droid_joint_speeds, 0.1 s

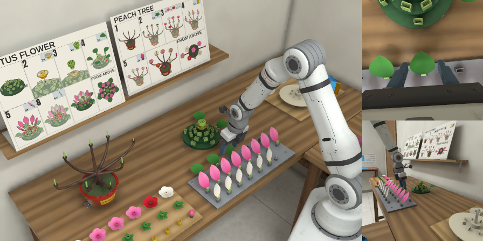R joints 20 33 119 0 17 -1, 529 -172 43, 18 -7 -98, -33 -94 0, 60. Torso joints 453. Camera 59 990 1188, 40 -67 -63, -86 -52 1

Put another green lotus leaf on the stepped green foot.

[0.00, 0.01, 0.00, 0.00, -0.01, 0.00, 0.45, 0.000]
